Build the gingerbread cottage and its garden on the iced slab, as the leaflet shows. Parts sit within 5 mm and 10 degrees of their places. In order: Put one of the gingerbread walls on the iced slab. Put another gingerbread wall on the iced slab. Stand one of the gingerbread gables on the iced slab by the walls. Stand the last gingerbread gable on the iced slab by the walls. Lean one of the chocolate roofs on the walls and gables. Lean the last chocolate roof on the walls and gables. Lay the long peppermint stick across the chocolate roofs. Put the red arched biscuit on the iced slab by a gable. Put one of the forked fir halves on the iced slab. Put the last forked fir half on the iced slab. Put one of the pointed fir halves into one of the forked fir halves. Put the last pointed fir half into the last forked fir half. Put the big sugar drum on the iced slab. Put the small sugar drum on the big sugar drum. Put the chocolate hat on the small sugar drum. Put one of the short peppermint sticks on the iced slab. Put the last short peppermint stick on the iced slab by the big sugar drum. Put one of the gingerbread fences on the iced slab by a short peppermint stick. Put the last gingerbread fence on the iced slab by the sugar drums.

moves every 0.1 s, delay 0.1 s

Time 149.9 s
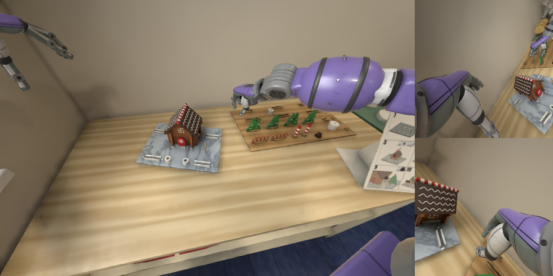C546 R530587377494598519453480586013t515527624i515567625m506544574r490540566e601530300 L404533341511597524461526412096t515512623i521394624m504394625r487393622e394535249

R530510514488510511500
R530510514488509511500
R530511514488509511500
R529511514489509511500
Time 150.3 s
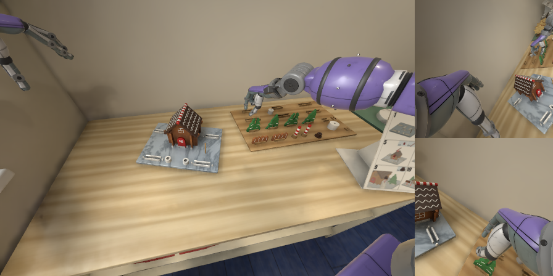C546 R541590382481598505467489594013t515527624i515567625m506544574r490540566e602530298 L404533341511597524461526412096t515512623i521394624m504394625r487393622e394535249

R524511511491508510500
R517512508493506507500
R509509504496503504500
R504504502
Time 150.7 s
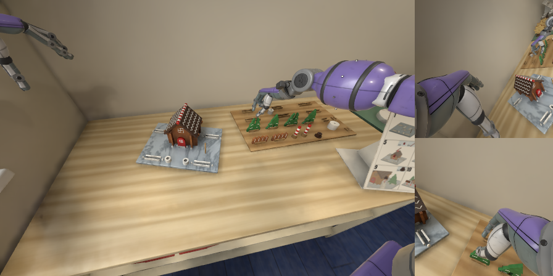C546 R551596386467594494479499598013t515527624i515567625m506544574r490540566e601532299 L404533341511597524461526412096t515512623i521394624m504394625r487393622e394535249

hold
hold
hold
hold
R500509500
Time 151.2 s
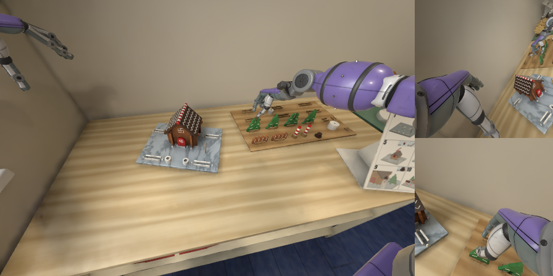C546 R552596387467594493479500598013t515527624i515567625m506544574r490540566e601533300 L404533341511597524461526412096t515512623i521394624m504394625r487393622e394535249

R499518500499501500500
R499524500
R500526500t500502500i500499500
R500522500t500501500
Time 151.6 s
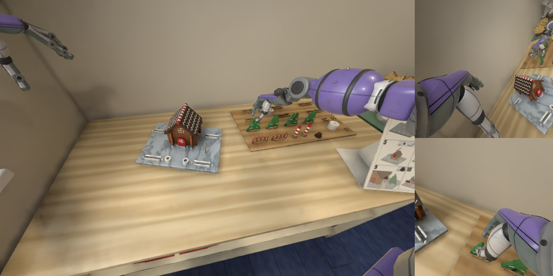C546 R551604387466594493480501598013t515527624i515567625m506544574r490540566e600534301 L404533341511597524461526412096t515512623i521394624m504394625r487393622e394535249

R501515500t500505499i500495499m500500498r500500499e496502504
R500508500t500502500i500497500m499500500r500500501
Rt500502500i500498500r500500499
Rt500499501i500501501m500500501r500500501
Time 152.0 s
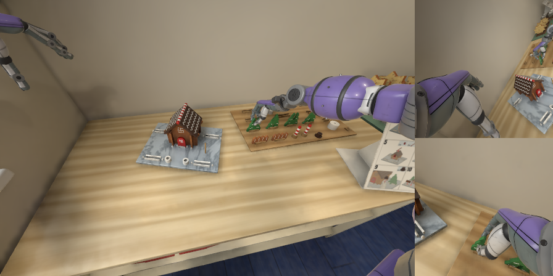C546 R551609387466594493480500598008t515530624i516564625m506544573r490540566e598536302 L404533341511597524461526412096t515512623i521394624m504394625r487393622e394535249

Rt500501500i500499500r500500499
Rt500505499i500494499m500500499r500500499
Rt501511497i501489497m500500497r500500497
Rt501510497i501490497r500500497
Rt501507498i501493498m500500497r500500497
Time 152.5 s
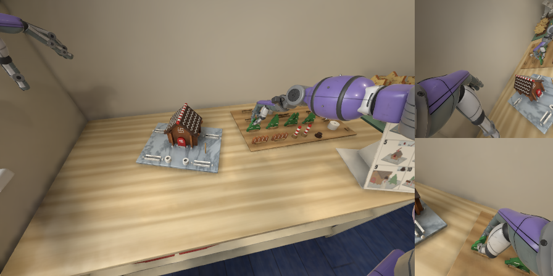C546 R551609387466594493480500598001t515534623i516559624m506544573r490540565e598536302 L404533341511597524461526412096t515512623i521394624m504394625r487393622e394535249

Rm500500497r500500497
R500498500t500505499m500500497r500500497
R500489500t500506499m500500497r500500497
R499477500i501495498m500500497r500501497
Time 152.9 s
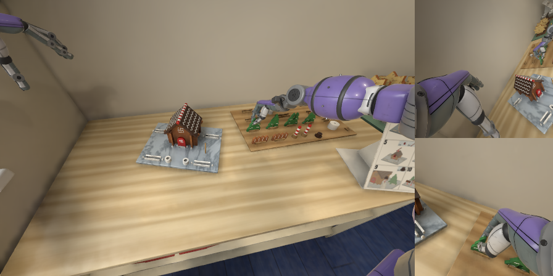C546 R551609386467594493480501598000t516537623i516556624m506544568r490540560e598536302 L404533341511597524461526412096t515512623i521394624m504394625r487393622e394535249

R493463500t501507498i501494498m500500497r500501497
R487455499500501500500i501493498m500500497
R475455499500502500500m500500497r500501498
R464459499500503500500m500501498
